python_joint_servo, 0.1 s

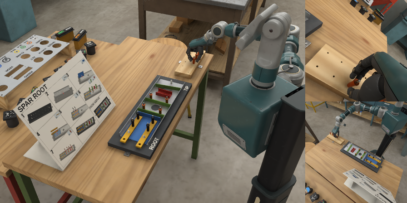R joints 89 57 -99 79 100 -41 -13, 655 -268 57, 3 3 -100, 86 51 4, 17, tips 15 30 125, 23 61 126, 7 61 126, -10 40 66, -22 39 59. Torso joints 691. Base. Camera -437 768 1013, 63 -44 -64, -58 -82 0
arm.servo_j([1.556, 0.986, -1.733, 1.378, 1.742, -0.719, -0.222])
arm.gripper.move(0.017)
arm.move_thumb(0.015, 0.030, 0.125)
arm.move_index(0.023, 0.061, 0.126)
arm.move_middle(0.007, 0.061, 0.126)
arm.move_ring(-0.010, 0.040, 0.066)
arm.move_little(-0.022, 0.039, 0.059)
torso.move(0.691)
base.move(0.000, 0.000, 0.000)

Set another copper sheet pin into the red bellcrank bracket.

arm.gripper.move(0.006)
arm.move_thumb(0.015, 0.036, 0.125)
arm.move_index(0.023, 0.055, 0.126)
arm.move_middle(0.007, 0.055, 0.126)
arm.move_ring(-0.010, 0.040, 0.065)
arm.move_little(-0.021, 0.039, 0.059)
